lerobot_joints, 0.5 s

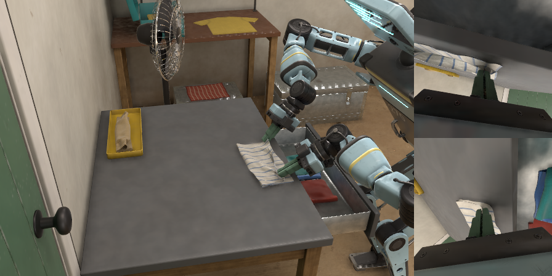R joints 143 31 -117 117 -127 62 8, 580 -100 787, 62 10 -78, -78 0 -62, 2. L joints 107 37 -83 122 22 -79 -97, 588 100 785, 79 -13 -59, 11 99 -8, 2. Torso joints 252. Base. Camera 982 1066 1554, -13 -84 -53, -99 17 -2
{"right_j1.pos": 143.4, "right_j2.pos": 30.8, "right_j3.pos": -116.8, "right_j4.pos": 116.9, "right_j5.pos": -127.1, "right_j6.pos": 61.6, "right_j7.pos": 8.5, "right_grip.pos": 2, "left_j1.pos": 107.0, "left_j2.pos": 37.1, "left_j3.pos": -83.5, "left_j4.pos": 121.8, "left_j5.pos": 22.2, "left_j6.pos": -79.3, "left_j7.pos": -97.0, "left_grip.pos": 2, "t1.pos": 252.1, "forward.pos": 0.0, "left.pos": 0.0, "turn_left.pos": 0.0}

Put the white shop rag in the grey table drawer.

{"right_j1.pos": 143.2, "right_j2.pos": 30.8, "right_j3.pos": -116.9, "right_j4.pos": 117.4, "right_j5.pos": -127.5, "right_j6.pos": 61.9, "right_j7.pos": 9.0, "right_grip.pos": 3, "left_j1.pos": 102.0, "left_j2.pos": 38.9, "left_j3.pos": -87.7, "left_j4.pos": 125.9, "left_j5.pos": 0.2, "left_j6.pos": -78.2, "left_j7.pos": -92.0, "left_grip.pos": 3, "t1.pos": 252.1, "forward.pos": -0.2, "left.pos": -0.1, "turn_left.pos": 0.0}
